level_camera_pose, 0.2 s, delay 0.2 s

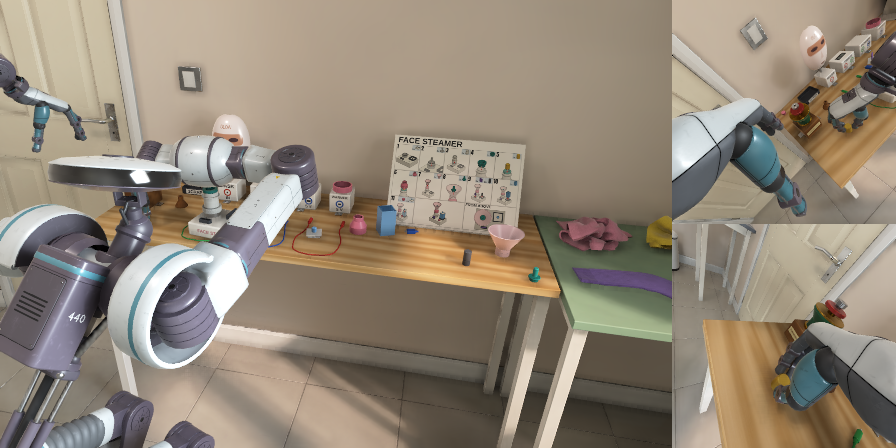R -603 687 1434, -3 100 4, -53 -5 84, 19, tips 21 36 153, 34 74 155, 9 76 154. L -815 447 1419, 0 100 0, -47 0 -88, 119, tips 21 14 152, 30 -130 154, 6 -130 154. Base. Camera 722, 1 44 90, 100 -3 0
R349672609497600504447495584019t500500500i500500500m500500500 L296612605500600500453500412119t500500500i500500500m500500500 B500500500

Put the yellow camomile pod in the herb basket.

R350668609498600504446495584003t501511498i499494498m500496499
